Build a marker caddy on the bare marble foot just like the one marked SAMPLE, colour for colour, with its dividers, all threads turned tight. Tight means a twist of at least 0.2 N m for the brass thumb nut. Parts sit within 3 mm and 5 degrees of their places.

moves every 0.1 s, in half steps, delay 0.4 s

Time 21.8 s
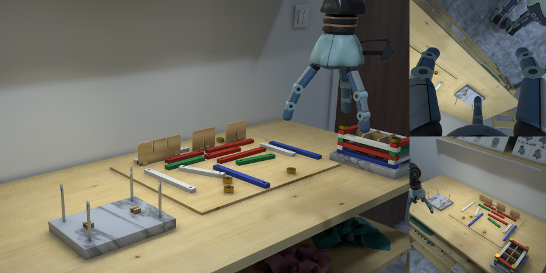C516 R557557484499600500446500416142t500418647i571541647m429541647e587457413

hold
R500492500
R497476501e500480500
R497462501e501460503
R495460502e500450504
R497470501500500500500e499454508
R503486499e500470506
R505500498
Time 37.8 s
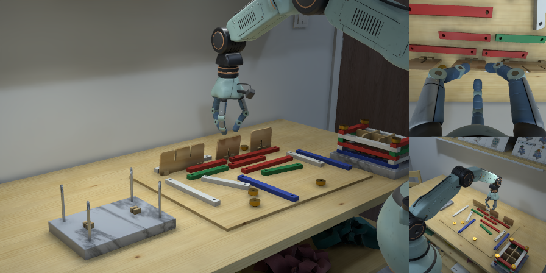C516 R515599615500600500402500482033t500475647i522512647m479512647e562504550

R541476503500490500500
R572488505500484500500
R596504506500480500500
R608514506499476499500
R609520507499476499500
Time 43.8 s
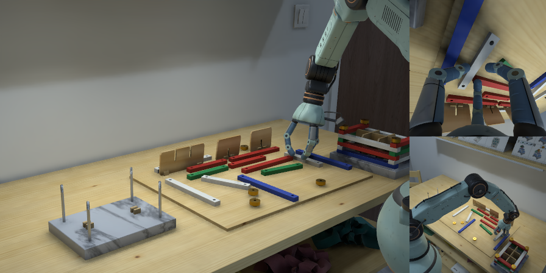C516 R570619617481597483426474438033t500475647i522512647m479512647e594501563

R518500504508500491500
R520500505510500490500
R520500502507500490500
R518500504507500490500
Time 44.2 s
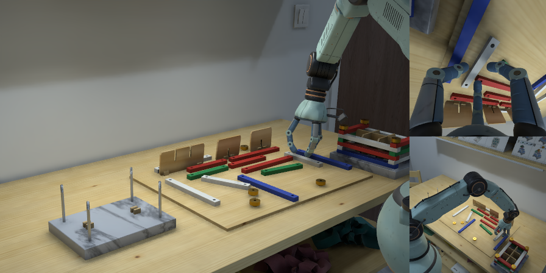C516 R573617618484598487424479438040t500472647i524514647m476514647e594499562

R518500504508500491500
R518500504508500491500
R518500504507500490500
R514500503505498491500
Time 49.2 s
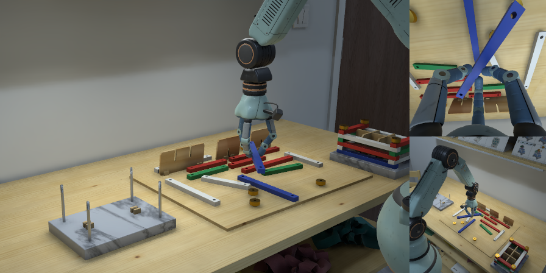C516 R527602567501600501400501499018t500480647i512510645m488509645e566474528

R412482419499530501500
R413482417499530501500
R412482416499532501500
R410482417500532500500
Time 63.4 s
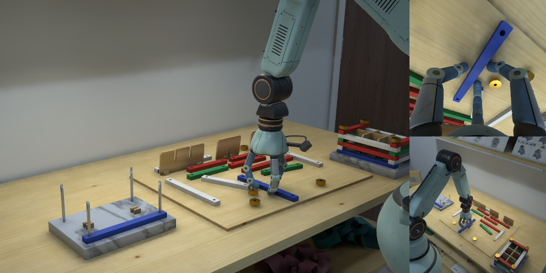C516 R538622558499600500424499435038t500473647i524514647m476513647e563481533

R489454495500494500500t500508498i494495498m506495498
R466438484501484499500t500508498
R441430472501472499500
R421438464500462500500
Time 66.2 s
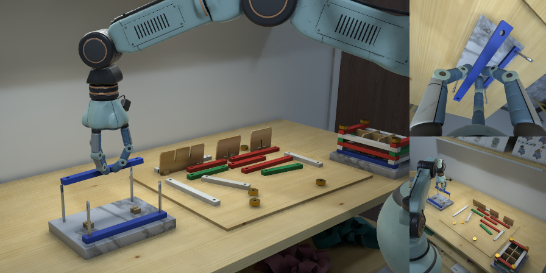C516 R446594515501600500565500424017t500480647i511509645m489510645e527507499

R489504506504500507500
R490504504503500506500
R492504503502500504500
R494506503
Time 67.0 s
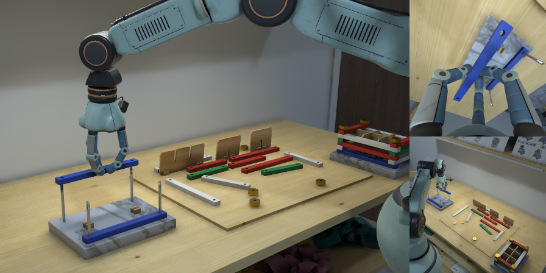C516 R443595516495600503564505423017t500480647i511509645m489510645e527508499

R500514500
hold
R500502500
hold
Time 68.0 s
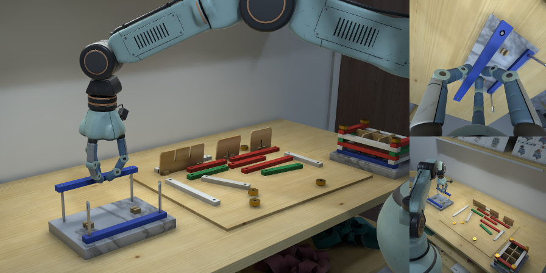C516 R443599516495600503564505423017t500480647i511509645m489510645e527510500

R500510500
R500508500
hold
hold
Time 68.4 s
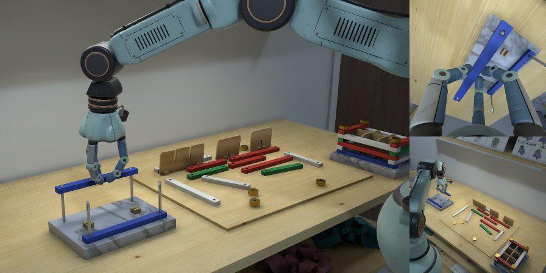C516 R443601516494600503564506423017t500480647i511509645m489510645e527509499

hold
R500526500
R499552501
R499564501
R499558499
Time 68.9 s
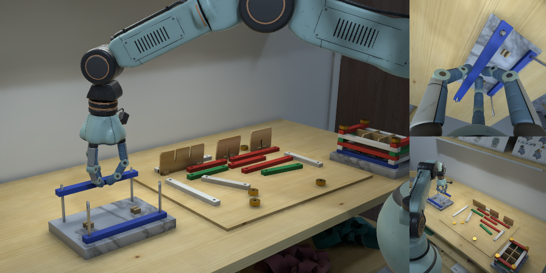C516 R443602516494600503564506423017t500480647i511509645m489510645e526510499

R500542500
R500526500
R500512500
hold
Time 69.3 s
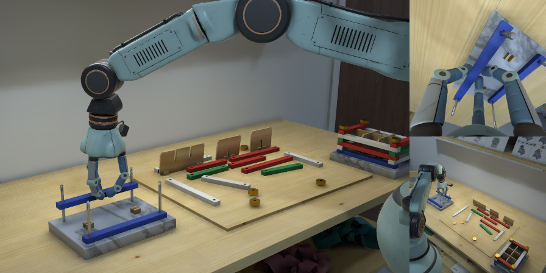C516 R442611516494600503564506423017t500480647i511509645m489510645e525516500

hold
Rt500506498i499496499m500496499
Rt500502500i500499500m500499500
Rt500499500i501501500m499501500
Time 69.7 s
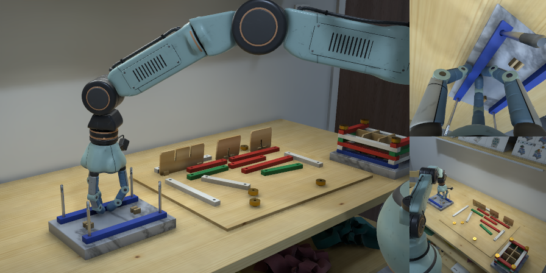C516 R442617516494600503564506423017t500480647i511509645m489510645e524520500

Rt500497500i503502500m497502500
Rt500495499i505502500m495502500
Rt500491499i512505501m488505501
Rt500494499i510504501m490503501
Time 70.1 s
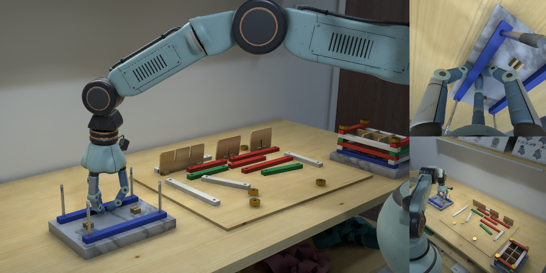C516 R442617516494600503564506423018t500479648i511510646m489510645e524520500

Rt500498500i508503501m492502501
Rt500501500i507501501
Ri506501501
Ri506501501
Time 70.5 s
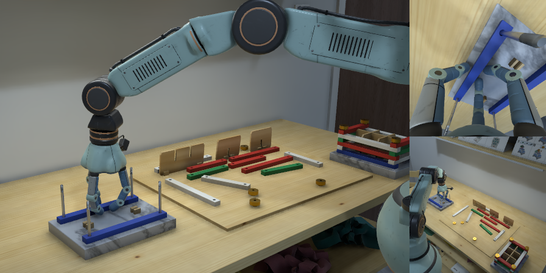C516 R442617516494600503564506423032t500472647i518513646m482513646e524520500

Rm499500500
R500498500i505501501
R500478500
R501454501i502500501
R506426506500504500500i498500500
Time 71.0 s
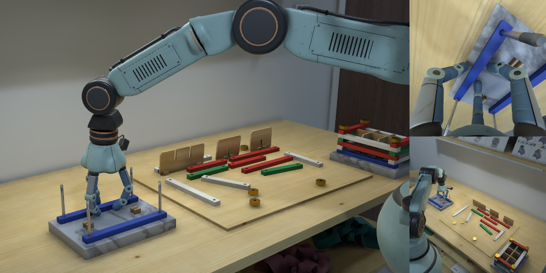C516 R442617516494600503564506423039t500472647i524514646m477514646e524520500

R516410512499508499500
R542420532497520497500i497500499
R569444552496534499500
R583472563496540499500
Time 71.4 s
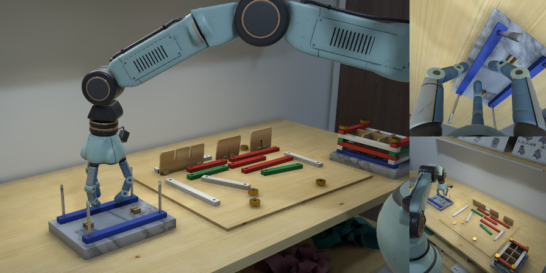C516 R443608517494600503563506422042t500472647i527514647m476514647e526513500

R589492569497542497500
R592504569497544497500
R594504570499546499500
R592504569499544499500
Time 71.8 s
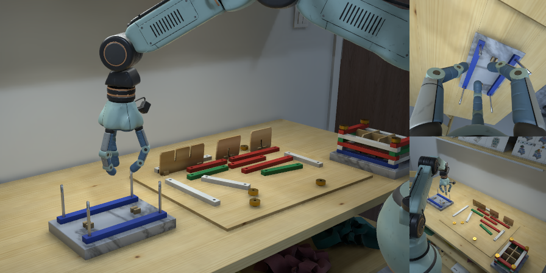C516 R454595525495600502548504412040t500472647i525514646m476514647e532499503

R592504566497544497500
R592504566497544497500
R592504569498544496500
R591506567500544497500
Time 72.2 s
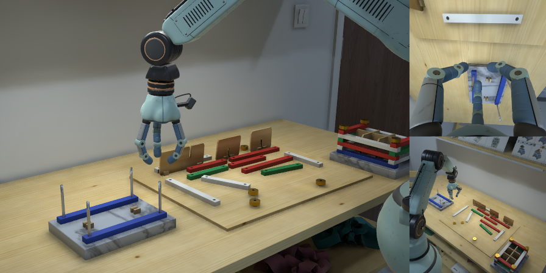C516 R477596542496600502512502401040t500472647i524514646m476514647e545485513

R588512564500542497500
R576530556499536499500
R559550542497528497500
R539562529500518497500
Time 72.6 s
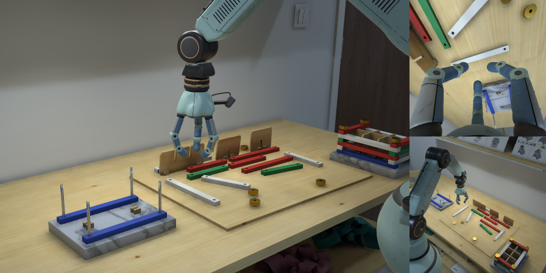C516 R495597555498600501482500402040t500472647i524514646m476514647e552480519

R519566515501510499500
R507558504500504497500
R501542501
R500522500
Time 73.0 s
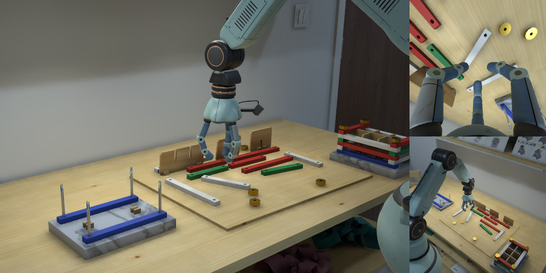C516 R511607566499600500457499410040t500472647i524514646m476514647e557482529

hold
hold
hold
hold
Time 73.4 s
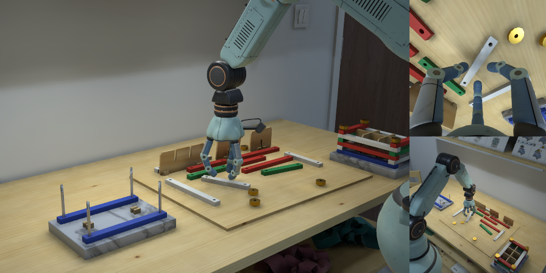C516 R512616567500600499455500411040t500472647i524514646m476514647e555488532

R497504500500502500500
R493508502500504500500
R494510503
R496510502
R499510501
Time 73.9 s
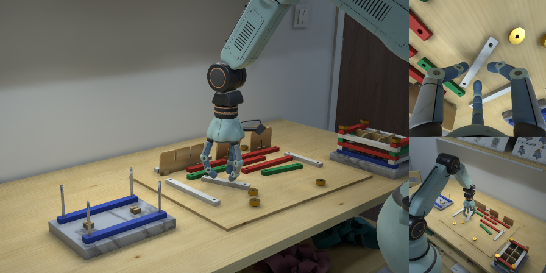C516 R512617567500600500455500411040t500472647i524514646m476514647e554488532

R500512500
R500512500
R500512500501502501500
R500510500
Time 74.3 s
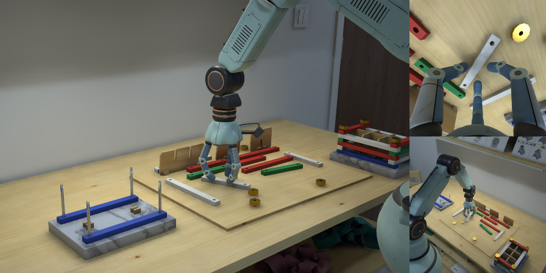C516 R510619567500600500454500411040t500472647i524514646m476514647e553490532

R500510500500500500500
R500506500
R500500500
hold
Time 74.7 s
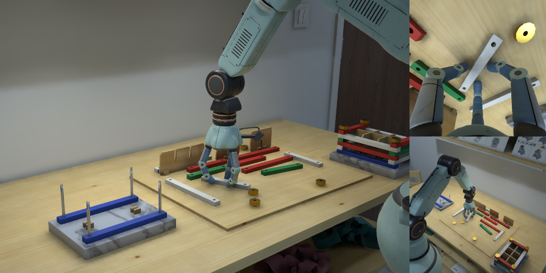C516 R510621568500600500453500412040t500472647i524514646m476514647e553491533

hold
hold
hold
Rt500500499
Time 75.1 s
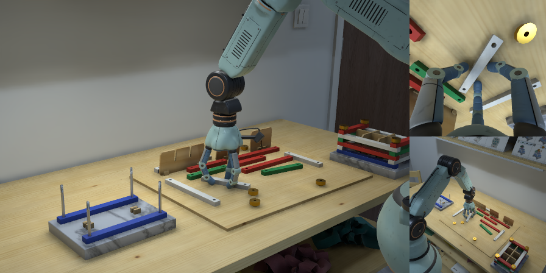C516 R511622568500600500453500412040t500472647i524514646m476514646e552492533

R499500499t500511499i492495500m509495500
Rt500512500i491494500m510494500
Rt500511500i490494500m510494500
Rt500500499i499499499m502499498
Rt500502497i498498498m503497497
hold
R497490497t500506498i495496498m506496498
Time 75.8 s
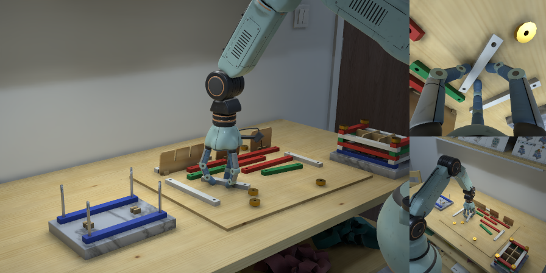C516 R510621567500600500453500412026t500480647i519511647m481511647e552492533

R491472489500502500500t500506499
R477456472500506500500m504497499
R456446450500510500500i498497500
R442444433500514500500i498497499m502496499
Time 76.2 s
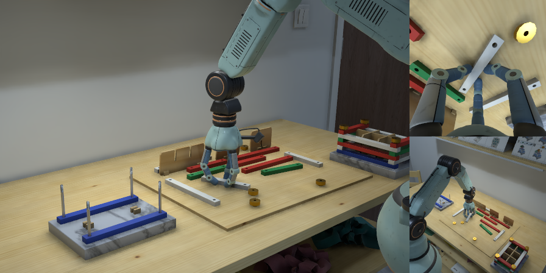C516 R510622567500600500453500412024t500479646i517511646m484510645e552492533

R433450422500516500500
R429454418499516499500
R427456417499516499500
R429460415500516500500
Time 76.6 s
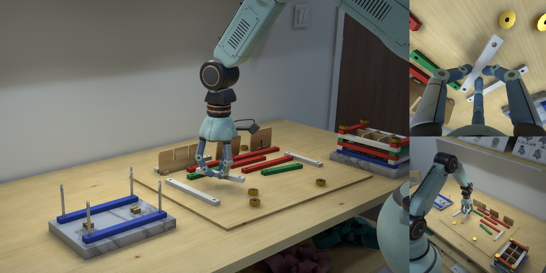C516 R505613561500600500449500414020t500480647i514510645m487510645e552486527

R430462417500516500500
R429464418499516501500
R432468421499516501500
R435474424500516500500
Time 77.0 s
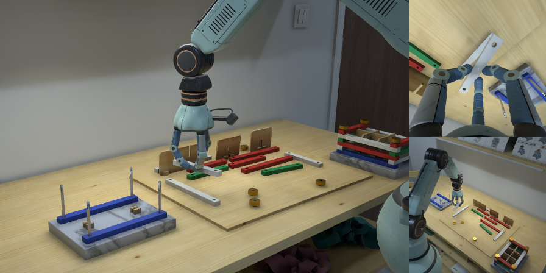C516 R490602543500600500439500421020t500480647i514510645m487510645e548482516

R439482428500514500500
R449494440499510501500
R468510461499508501500
R483516481
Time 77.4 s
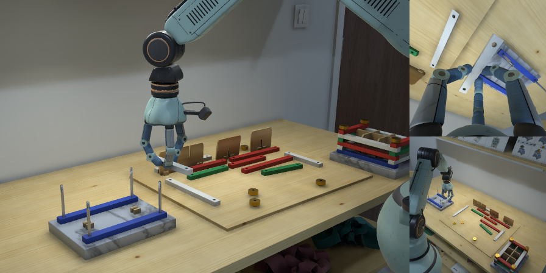C516 R474594525500600500430500429020t500480647i514510645m487510645e543483505

R494510494
R499502499t500506498i499497499m501496499
hold
hold
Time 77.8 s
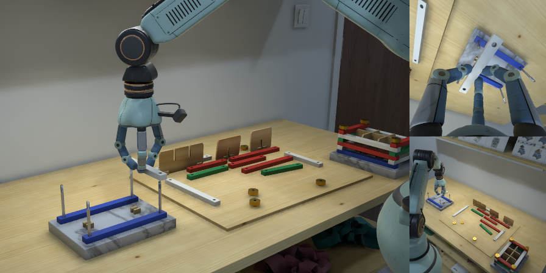C516 R463593512500600500423500436020t500480647i514510645m487510645e537488499

R502502510499500499500
R502504521500500497500
R502506527500500497500
R502506530500500497500
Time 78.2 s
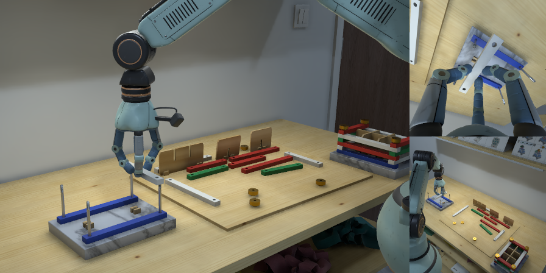C516 R463594511500600500423500436020t500480647i514510645m487510645e537489499

R503504525500500497500
R500502520500500497500
R500504511
R500508503
